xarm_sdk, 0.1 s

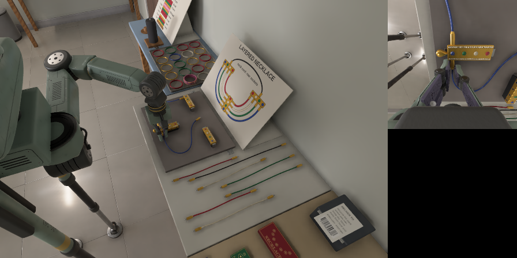R 523 116 848, 0 -3 -100, 100 3 0, 10. Base. Camera 440 -497 1593, 22 61 -77, 93 -35 -2
arm.set_servo_cartesian([523.4, 116.4, 847.8, -179.9, 2.0, 91.8])
arm.set_gripper_position(73)
base.move(0.0, 0.0, 0.0)

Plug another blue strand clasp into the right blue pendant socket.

arm.set_servo_cartesian([523.2, 116.4, 847.9, -179.8, 1.7, 91.8])
arm.set_gripper_position(159)
base.move(0.2, -0.1, 0.0)
